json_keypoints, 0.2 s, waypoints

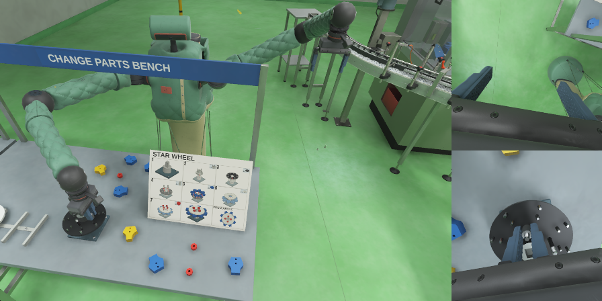R 928 -180 93, 0 0 -100, 100 -9 0, 15. L 418 739 514, 0 0 -100, 0 -100 0, 110. Base. Camera 1503 354 970, -75 -2 -66, -5 100 3
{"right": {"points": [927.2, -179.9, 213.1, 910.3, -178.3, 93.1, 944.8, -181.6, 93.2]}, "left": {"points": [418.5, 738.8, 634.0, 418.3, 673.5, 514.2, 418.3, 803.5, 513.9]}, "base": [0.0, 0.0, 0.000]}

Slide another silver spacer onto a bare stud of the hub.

{"right": {"points": [927.5, -179.3, 207.7, 917.7, -178.4, 87.6, 937.7, -180.3, 87.7]}, "left": {"points": [418.7, 739.0, 633.9, 418.5, 673.7, 514.1, 418.5, 803.7, 513.7]}}
